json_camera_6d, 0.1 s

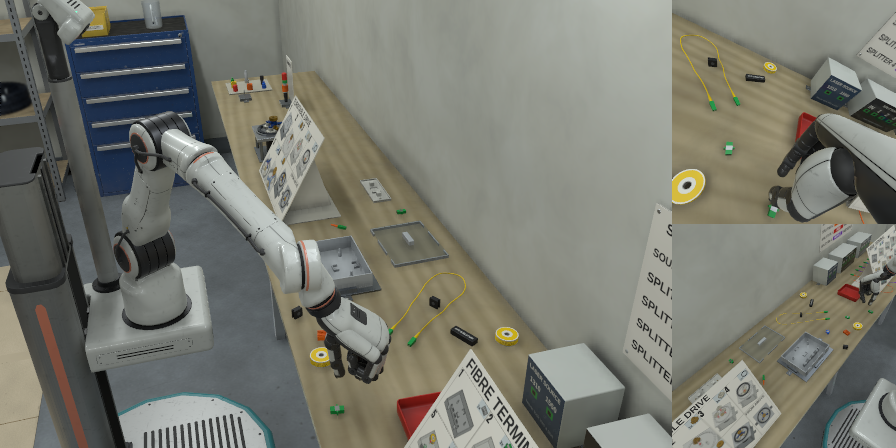R 28 287 1279, -16 81 56, 99 14 8, 6, tips 21 47 177, 22 86 178, 9 62 106, -14 57 94, -30 56 85. Base. Camera 952, -4 -87 -48
{"arm": {"position": [0.028, 0.287, 1.279], "rotation": [0.014, -0.565, 0.825, 0.987, 0.138, 0.077], "gripper": 0.006, "thumb": [0.021, 0.047, 0.177], "index": [0.022, 0.086, 0.178], "middle": [0.009, 0.062, 0.106], "ring": [-0.014, 0.057, 0.094], "little": [-0.030, 0.056, 0.085]}, "base": [0.000, 0.000, 0.000]}

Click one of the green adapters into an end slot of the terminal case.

{"arm": {"position": [0.009, 0.309, 1.261], "rotation": [-0.003, -0.570, 0.822, 0.986, 0.133, 0.096], "gripper": 0.006, "thumb": [0.022, 0.047, 0.176], "index": [0.022, 0.086, 0.178], "middle": [0.009, 0.062, 0.106], "ring": [-0.014, 0.058, 0.094], "little": [-0.030, 0.056, 0.084]}, "base": [0.000, 0.000, 0.000]}
